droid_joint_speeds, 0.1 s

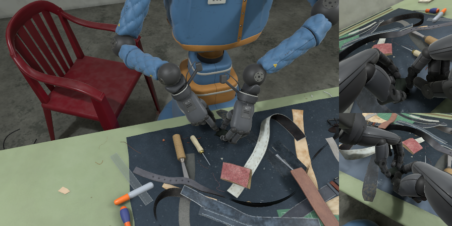R joints 15 30 -18 110 47 -73 34, 452 -168 29, -26 49 -83, 96 10 -24, 0, tips 35 77 94, 29 101 124, 6 40 65, -13 38 59. L joints 80 0 -110 72 43 -40 94, 535 -132 15, -12 -32 -94, -97 22 5, 25, tips 15 -9 123, 24 -54 121, 6 -48 117, -14 -42 56. Torso joints 332. Camera 1084 -437 813, -65 14 -75, 23 97 -2

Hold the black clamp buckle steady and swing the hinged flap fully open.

[0.03, 0.00, 0.01, 0.01, 0.01, -0.03, 0.01, 1.00, 0.000, 0.000, 0.000, 0.001, 0.017, -0.018, 0.000, 0.000, 0.000, 0.000, 0.000, 0.000, 0.00, 0.00, 0.00, -0.01, 0.00, 0.00, 0.00, 0.90, 0.000, 0.000, 0.000, 0.000, 0.000, 0.000, 0.000, 0.000, 0.000, 0.000, 0.000, 0.000, 0.000]
